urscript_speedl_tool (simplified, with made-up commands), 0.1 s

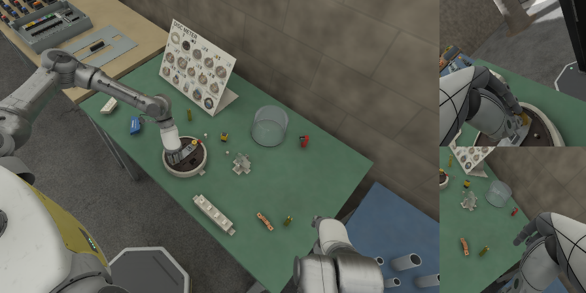R 251 732 169, 0 100 0, 23 0 97, 54, tips 11 2 134, 16 99 135, 7 47 80, -11 43 71. L -188 969 559, 3 100 -5, -37 6 93, 2, tips 17 -41 133, 25 -60 134, 6 -59 134, -11 -57 132. Base. Camera 1044, 0 84 54, 100 -1 0

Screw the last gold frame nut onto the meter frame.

right: speedl(in_tool([0.000, 0.000, 0.000, 0.00, 0.00, 0.00]), a=5)
right: rq_move(121)
right: set_thumb([0.000, 0.000, 0.000])
right: set_index([0.000, 0.000, 0.000])
right: set_middle([0.000, 0.000, 0.000])
right: set_ring([0.000, 0.000, 0.000])
left: speedl(in_tool([0.001, 0.000, 0.020, 0.00, 0.00, 0.00]), a=5)
left: rq_move(255)
left: set_thumb([0.000, -0.011, -0.010])
left: set_index([0.000, 0.000, 0.000])
left: set_middle([0.000, 0.000, 0.000])
left: set_ring([0.000, 0.000, 0.000])
set_base([0.000, 0.000, 0.00])
